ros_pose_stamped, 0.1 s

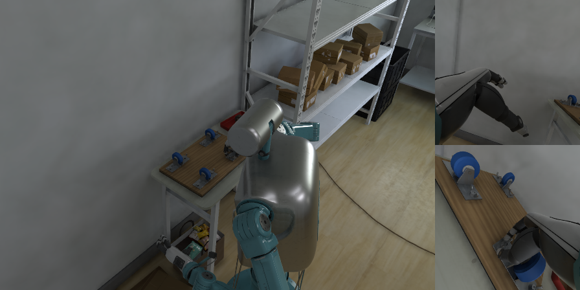R 293 -506 40, 0 1 -100, 100 -5 0, 11, tips 16 28 123, 16 66 125, 6 44 71. L 361 183 162, 33 -82 -47, -91 -13 -40, 96, tips 15 12 123, 21 -106 124, 4 -106 125. Base. Camera 12 957 1316, 19 -76 -63, -97 -24 0
right_pose: {position: {x: 0.2935, y: -0.5061, z: 0.0402}, orientation: {x: -0.725, y: -0.688, z: -0.003, w: 0.001}}
right_gripper: {position: 0.0115}
right_thumb: {thumb_x: 0.0162, thumb_y: 0.0285, thumb_z: 0.1232}
right_index: {index_x: 0.0161, index_y: 0.0663, index_z: 0.1249}
right_middle: {middle_x: 0.0062, middle_y: 0.0437, middle_z: 0.0707}
left_pose: {position: {x: 0.3615, y: 0.1829, z: 0.1621}, orientation: {x: 0.578, y: -0.632, z: 0.483, w: 0.184}}
left_gripper: {position: 0.0960}
left_thumb: {thumb_x: 0.0151, thumb_y: 0.0119, thumb_z: 0.1231}
left_index: {index_x: 0.0212, index_y: -0.1056, index_z: 0.1243}
left_middle: {middle_x: 0.0041, middle_y: -0.1062, middle_z: 0.1253}
base: {forward: 0.0000, left: 0.0000, turn_left: 0.000}

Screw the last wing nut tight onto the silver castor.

right_pose: {position: {x: 0.2922, y: -0.5057, z: 0.0398}, orientation: {x: -0.720, y: -0.694, z: -0.001, w: 0.002}}
right_gripper: {position: 0.0203}
right_thumb: {thumb_x: 0.0151, thumb_y: 0.0233, thumb_z: 0.1243}
right_index: {index_x: 0.0150, index_y: 0.0728, index_z: 0.1256}
right_middle: {middle_x: 0.0062, middle_y: 0.0437, middle_z: 0.0735}
left_pose: {position: {x: 0.3615, y: 0.1830, z: 0.1621}, orientation: {x: 0.578, y: -0.632, z: 0.483, w: 0.184}}
base: {forward: -0.0001, left: 0.0000, turn_left: 0.000}
